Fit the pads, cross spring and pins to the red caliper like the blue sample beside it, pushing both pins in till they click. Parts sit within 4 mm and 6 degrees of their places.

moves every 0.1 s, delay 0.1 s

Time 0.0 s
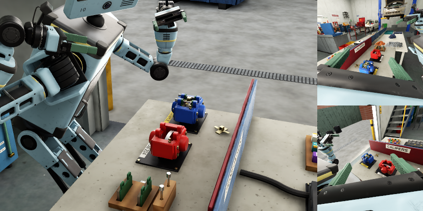C526 R452576506589529536539498408110e364626478 L515588615507506400405530495110e503661678

hold
B495500500
B481500500
B466500500
B456500500
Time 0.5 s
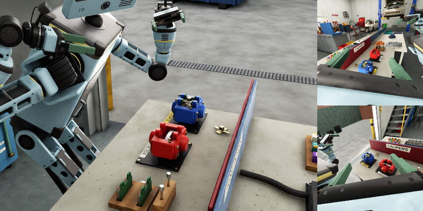C526 R448577506588529537539498408110e361626479 L511588616507506400405530496110e500661678

B456500500
B465500500
B481500500
hold
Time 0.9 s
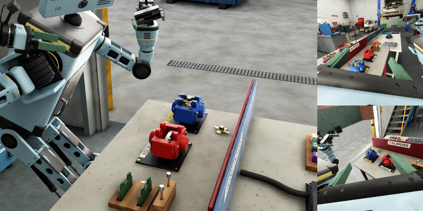C526 R428576509589529536538498408110e343626481 L491587619507506400405531495110e482661681

hold
hold
hold
hold
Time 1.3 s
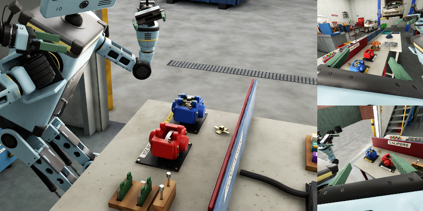C526 R430576509589529536539498408110e342626481 L493588619507506400405530495110e481661681

hold
hold
R501506494500500500470
R502514486
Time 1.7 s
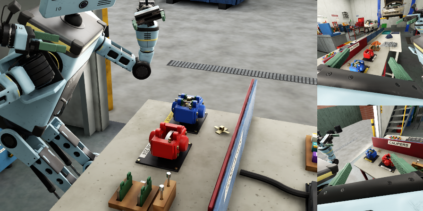C526 R430577509589529536539498408110e342626481 L492588619507506400405530495110e481661681

R506526474499502501500
R509537464499503502500
R512543459499504503500e494519513
R516546457498506505500e496514509
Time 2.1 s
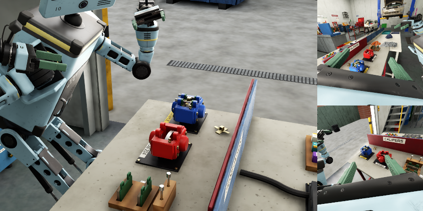C526 R433590496589531534536498407080e339633486 L492588619507506400405530495110e481661681

R520547457498509506500e496504507
R524547457498512508500e496496503
R528545459498515510500e499487496
R533544462498517513500e502476488
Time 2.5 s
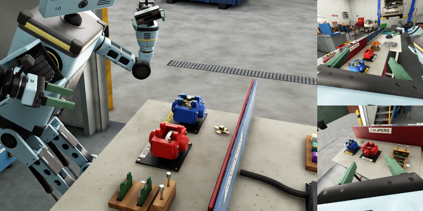C526 R442610477589540520522499403080e338636489 L492588619507506400405530495110e481661681

R539542466499521516500e511463478
R544539469499525518500e522457469
R545536473500525517500e539460463
R543534476502523516500
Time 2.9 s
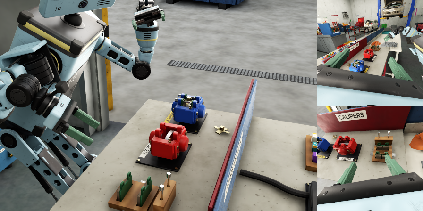C526 R459629462578562492490500400080e343622480 L492588619507506400405530495110e481661681

R535531477502518512500
R525527479502512507500
R514519484501507503500
R508512491500503502500
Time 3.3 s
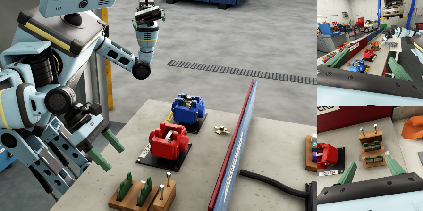C526 R472642452564574478468500405080e361613468 L492588619507506400405530495110e481661681

R504505496500501501500
R502501499500501500500
hold
hold
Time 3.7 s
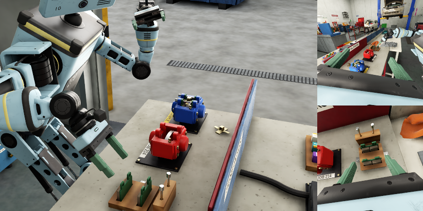C526 R474644450562575477466500406080e364612467 L492588619507506400405530495110e481661681

R503506499500500500494
R505514498
R506520498501500500500
R506522498
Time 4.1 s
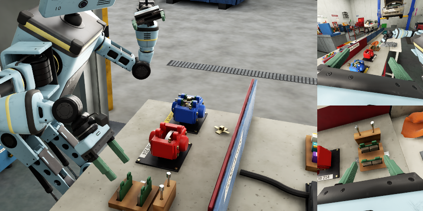C526 R475648449563575477465500406074e365612466 L492588619507506400405530495110e481661681

R504519499
R501512500e503505499
R500506500e501505500
hold
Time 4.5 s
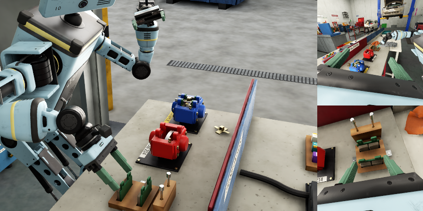C526 R476655449562575477465500406074e366613466 L492588619507506400405530495110e481661681

hold
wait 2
R500500500500499500476
hold
hold
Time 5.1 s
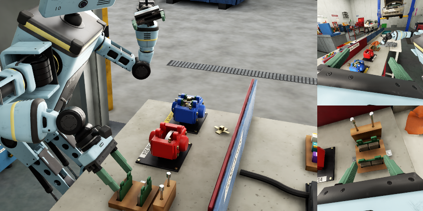C526 R477655449563575478466500406074e366613466 L492588619507506400405530495110e481661681

hold
hold
hold
R500492500
R500482501
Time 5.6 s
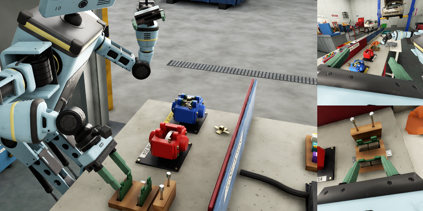C526 R476655449563575478466500406061e366613466 L492588619507506400405530495110e481661681

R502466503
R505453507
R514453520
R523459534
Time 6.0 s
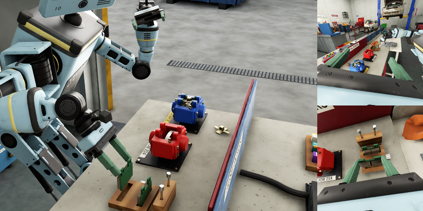C526 R477642450563575478466500406061e368612465 L492588619507506400405530495110e481661681

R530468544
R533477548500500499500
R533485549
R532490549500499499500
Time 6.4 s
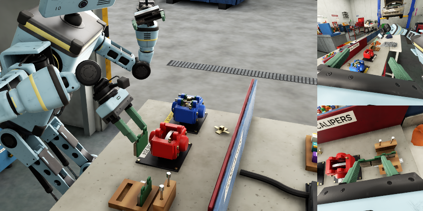C526 R490627468563575478466500406061e385609461 L492588619507506400405530495110e481661681

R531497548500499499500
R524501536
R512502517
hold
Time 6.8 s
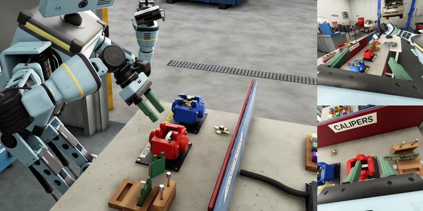C526 R503625488564574478467501406050e406608461 L492588619507506400405530495110e481661681

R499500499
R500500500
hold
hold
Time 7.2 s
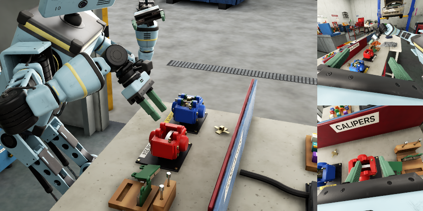C526 R503625488564574478467501406050e407608461 L492588619507506400405530495110e481661681

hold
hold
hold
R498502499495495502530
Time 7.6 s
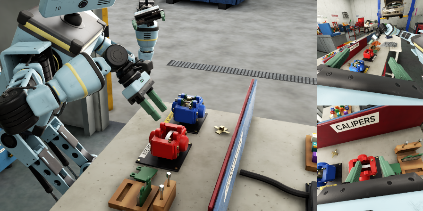C526 R504625488564574478467501406050e407608461 L492588619507506400405530495110e481661681

R496506497488488504500
R493510494479479507500
R490514493472471509500
R489515492468466511500
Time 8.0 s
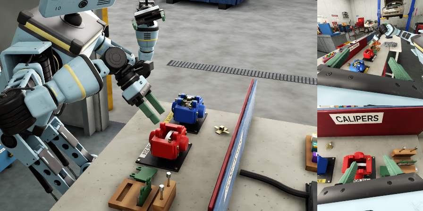C526 R502628487563574477485482403080e405608461 L492588619507506400405530495110e481661681

R489516492467465512500
R489516491467466513500
R489516491467466513500
R489516491467465513500
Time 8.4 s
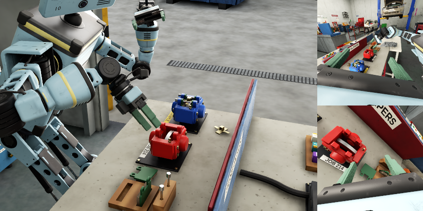C526 R497635483562573473539441429080e398610460 L492588619507506400405530495110e481661681

R489516492467465514500
R489516492466466514500
R489516492467466514500
R488516491467466515500
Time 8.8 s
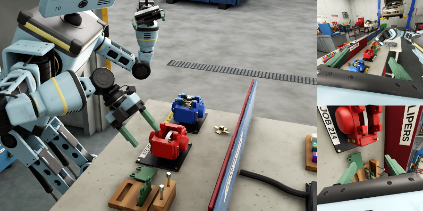C526 R492642480562572469574433495080e391611460 L492588619507506400405530495110e481661681

R488516491467466516500
R489516491467467516500
R490515492467467516500
R490514493470470515500e489501501
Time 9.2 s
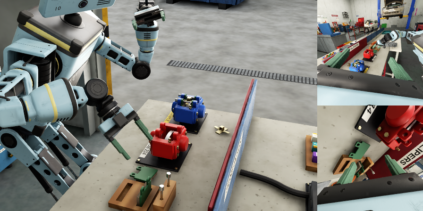C526 R487649476562571465572467561080e384610461 L492588619507506400405530495110e481661681

R491512494475475513500e490501501
R494508495483482509500e493501501
R497505497489489506500
R499503499495495503500
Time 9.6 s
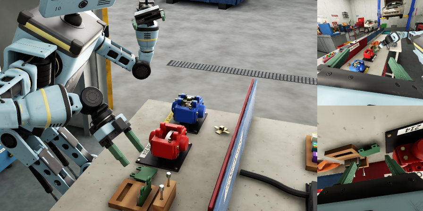C526 R483654473562569463545508589080e380610462 L492588619507506400405530495110e481661681

R499501500
hold
hold
R503506498500500500489
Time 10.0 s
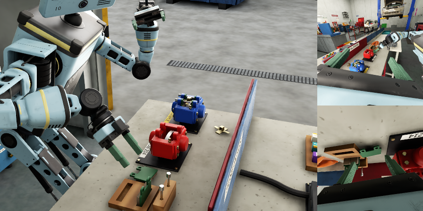C526 R483655473562569463540513591080e379610462 L492588619507506400405530495110e481661681

R506512497
R506517496500500499500
R505519497
R503516498
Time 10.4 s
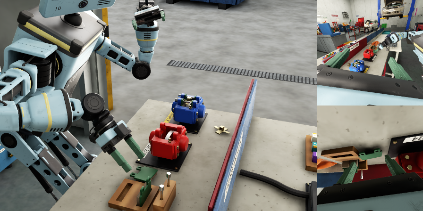C526 R484658472562569463540513591080e381611462 L492588619507506400405530495110e481661681

R501512499
hold
hold
R500500501
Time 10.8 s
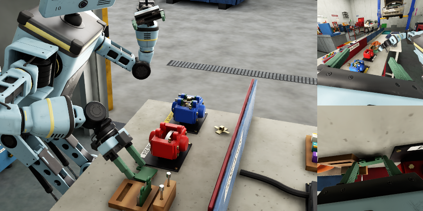C526 R485665471562569463540513591069e383611461 L492588619507506400405530495110e481661681

hold
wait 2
R500500500500500500481
hold
hold
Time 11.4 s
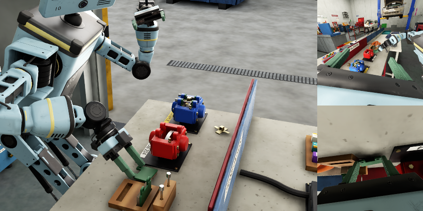C526 R485665471562569463540513591061e383611461 L492588619507506400405530495110e481661681

hold
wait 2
R500492499
R500483499501502499500
R500472500509510494500
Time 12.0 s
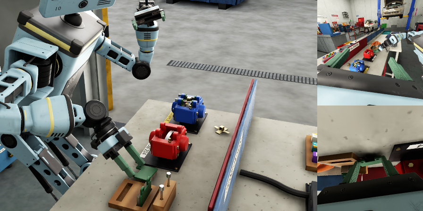C526 R485663471562569463541512590061e383611461 L492588619507506400405530495110e481661681

R500464500518519489500
R500464499525526486500
R500468498530531484500
R499474496532532483500
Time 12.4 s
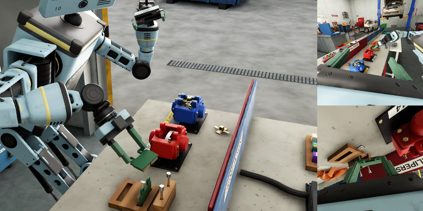C526 R485648471562570464566478571061e381610462 L492588619507506400405530495110e481661681

R498480494532533483500
R496485492532533483500e492502501
R495488490533533483500e490504502
R495492489533533484500e490502503
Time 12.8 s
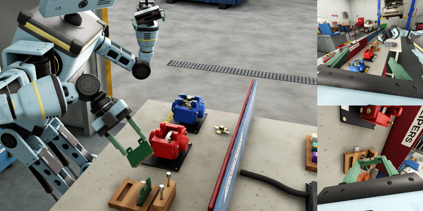C526 R484640468563570467577437511061e378610462 L492588619507506400405530495110e481661681

R494495489533534485500e490502502
R494498488532534485500e490502503
R494499487532534485500e490502503
R492502485533534485500e488503504
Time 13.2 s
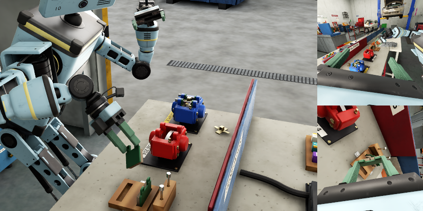C526 R481639463563571470547434442061e373611463 L492588619507506400405530495110e481661681

R492503485533534485500e487505504
R492508484533534486500e488505504
R492512483532533487500e488505504
R491517483526527490500
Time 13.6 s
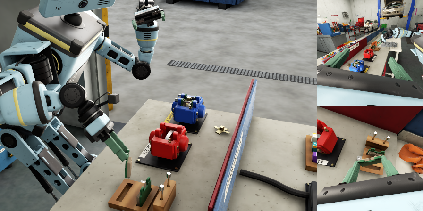C526 R478641456564572473494470405061e368613465 L492588619507506400405530495110e481661681

R492519485520521493500
R494517489513514495500
R496510493507508497500
R498504497
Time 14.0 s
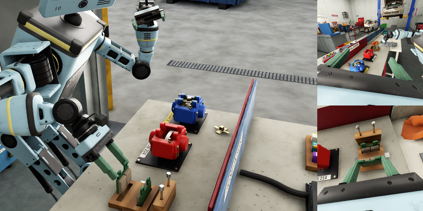C526 R475649450564572474465497406061e364614467 L492588619507506400405530495110e481661681

R499501500
R500500501500500500500
hold
R500500500
R500504500
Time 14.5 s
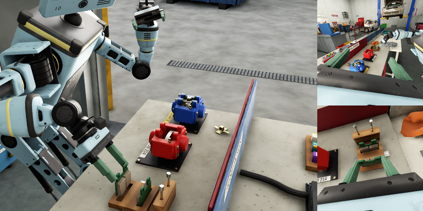C526 R475650449564572474463499407061e363614467 L492588619507506400405530495110e481661681

R500509500
R501511500
R501510500501500500500
R500508501
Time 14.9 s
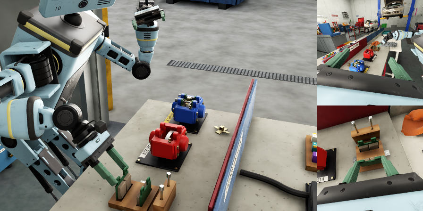C526 R475653449564572474463499407061e363614467 L492588619507506400405530495110e481661681

R499507501
hold
hold
hold
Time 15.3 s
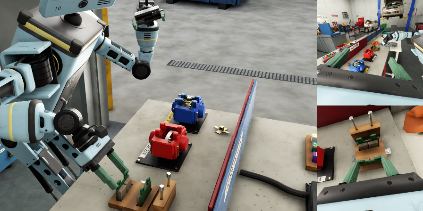C526 R475656449564572474463500407061e363614467 L492588619507506400405530495110e481661681

R500501500500500500515
hold
hold
hold
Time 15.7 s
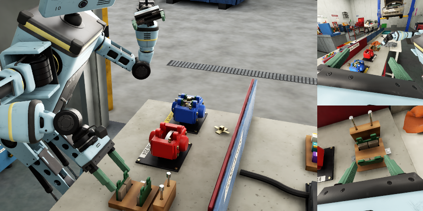C526 R475656449564572474463500407076e363614467 L492588619507506400405530495110e481661681

R500500499500500501500
R501499499503500508500
R502498498506500516500
R504498497508500524500
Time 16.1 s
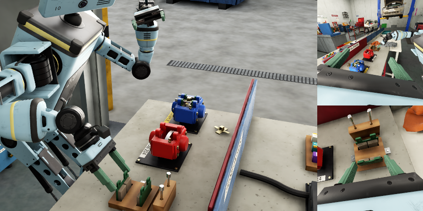C526 R475656449558578477463500407076e365613466 L492588619507506400405530495110e481661681

R504498498510500529500
R504500499511500531500
R504501498511500530500
R503502499509500524500
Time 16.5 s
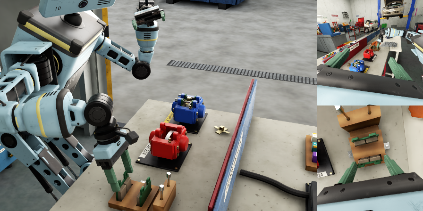C526 R477656448520598492464500407076e387611461 L492588619507506400405530495110e481661681

R502502499506500516500
R500501499502500508500
R499500500500500503500
hold
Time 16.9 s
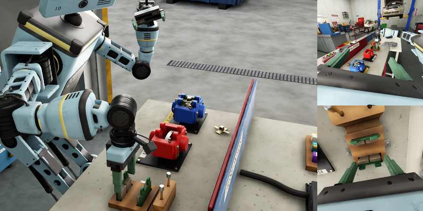C526 R477656448499600500465500406076e403610461 L492588619507506400405530495110e481661681

hold
R501500501
R501500502500500500474
hold
hold
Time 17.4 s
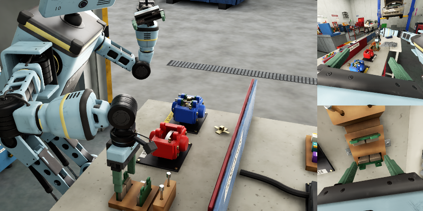C526 R477656449499600500465500406072e403610461 L492588619507506400405530495110e481661681

hold
hold
hold
R500493500
R500483500
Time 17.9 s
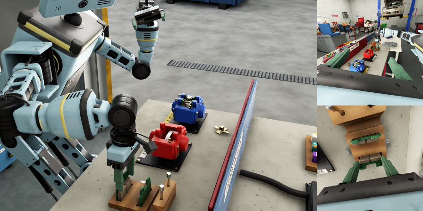C526 R477656449499600500465500406061e403610461 L492588619507506400405530495110e481661681

R502466503e505491500
R504453508e510488501
R512452521499500499500e518487504
R520459535e525487506
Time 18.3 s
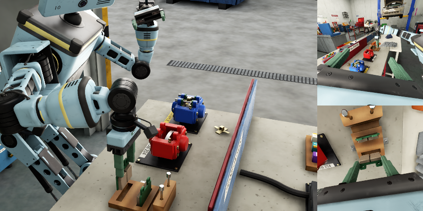C526 R478643450499600500465500406061e406607461 L492588619507506400405531495110e480661681

R526468545e529487507
R528477549e531489509
R528485551e532489511
R528491550e533490513
